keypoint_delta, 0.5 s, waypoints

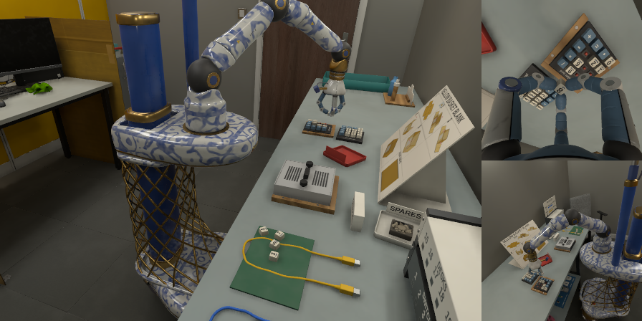R 384 434 1220, -1 100 -1, 11 1 99, 18, tips 0 -18 132, 14 7 133, -16 8 132. Base. Camera 521, 1 48 88, 100 -2 0

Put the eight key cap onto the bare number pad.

R499547539505500516498499488t500502498i497498498m503498498 B500500500
